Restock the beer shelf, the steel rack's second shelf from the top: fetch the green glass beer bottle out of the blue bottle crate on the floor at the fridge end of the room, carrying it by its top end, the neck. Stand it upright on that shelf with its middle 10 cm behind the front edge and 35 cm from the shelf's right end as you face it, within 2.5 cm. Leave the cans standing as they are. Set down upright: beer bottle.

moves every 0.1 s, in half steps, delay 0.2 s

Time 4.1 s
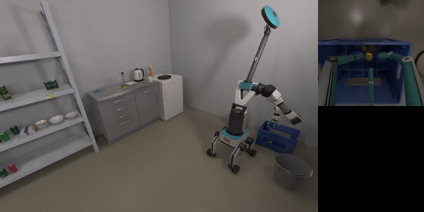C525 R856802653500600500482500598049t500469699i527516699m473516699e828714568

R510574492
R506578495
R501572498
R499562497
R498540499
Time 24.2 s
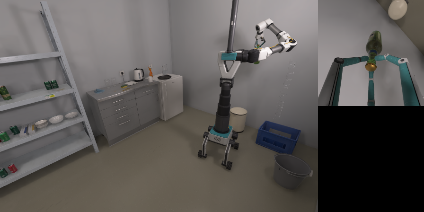C525 R804545738537577552419500558022t500486699i515510698m483511700e811538636

B470563584
B469564586
B469566587
B469567588
Ri467489489 B469567588
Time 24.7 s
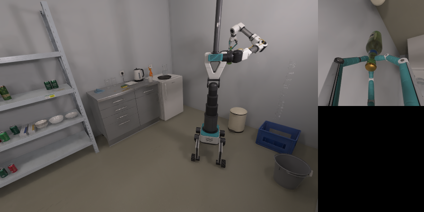C525 R735545776520577561405500532022t500486699i515510698m483511700e772538680

B468566588
B468566588
B469565587
B470564585
B471562582
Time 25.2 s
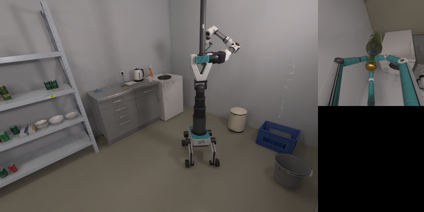C525 R651545792500577564400500500022t500486699i515510698m483511700e717539712

B472560579
B473557576
B475554572
Rt500516495m541482478 B477551567
B478548563
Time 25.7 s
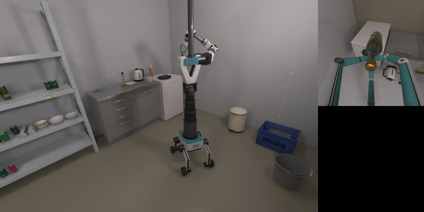C525 R573545782481577561404500471022t500486699i515510698m483510700e659539725

B480544558
B483539552
B485535546
B487530539
B489525533
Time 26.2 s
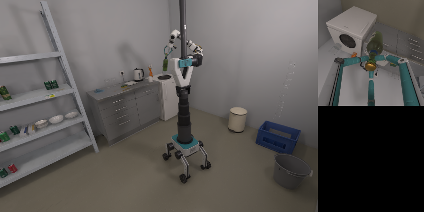C525 R518545760468577556413500451022t500486699i515510698m483511700e615539724

B492520526
B494515520
B496510513
hold
hold
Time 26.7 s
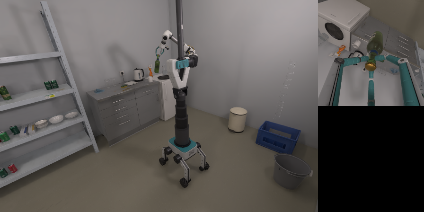C525 R493545745462577552419500442022t500486699i515510698m483511700e593539719

Ri468488489m541483478
hold
hold
hold
R496492491i466490488 E499500
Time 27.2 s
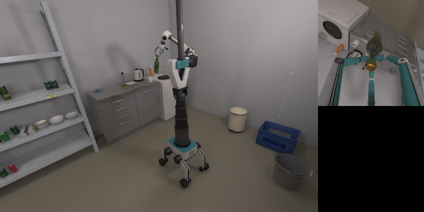C525 R491545744461577551420499440022t500486699i516510698m484511700e591539719

E490499
E471499
E444498
E416498
E389498
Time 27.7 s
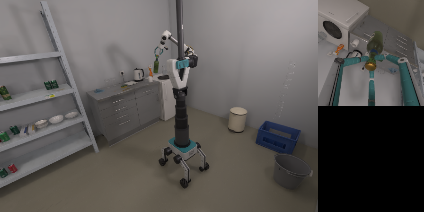C525 R490545743461577551420500440022t500486699i516509698m485512700e590539719

E366497
E346497
Ri465491488m540481478 E332496
R501492494 E324496
E322496
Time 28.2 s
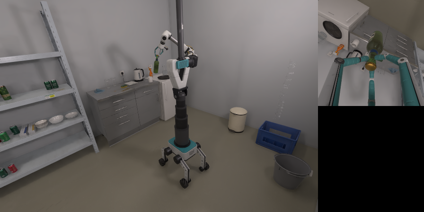C525 R490545743462577551420500440022t500486699i516509698m485512700e590539719

E325496
E335496
E350496
E371497
E396498
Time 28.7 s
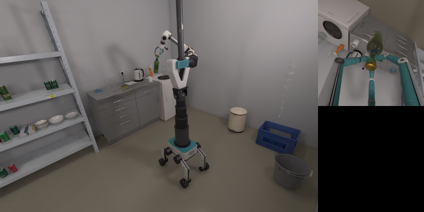C525 R490545743462577551420500440022t500486699i516509698m485512700e590539719

E424498
Rm539480478 E454499
hold
hold
hold
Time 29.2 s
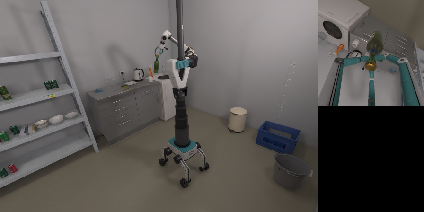C525 R490545743462577551420500440022t500486699i516509698m484512700e591539719

hold
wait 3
B500501500
B501504500
B502508500
B503513500
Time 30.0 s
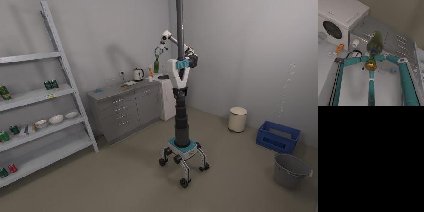C525 R490545743462577551420500440022t500486699i516510698m484511700e590539719

B504517501
B505520501
B506523501
B507527500
B508530500
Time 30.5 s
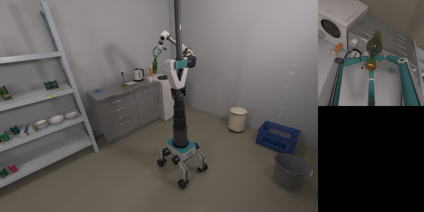C525 R483545740461577551420500440022t500486699i516510698m484511700e583538716

B508533501
B509537501
B510541501
B511544501
B512546501
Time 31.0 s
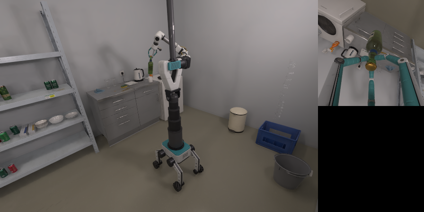C525 R468546734461577551420500440022t500486699i516510698m484511700e567538710

B513549501
B513552502
B513555502
B514558501
B515561501
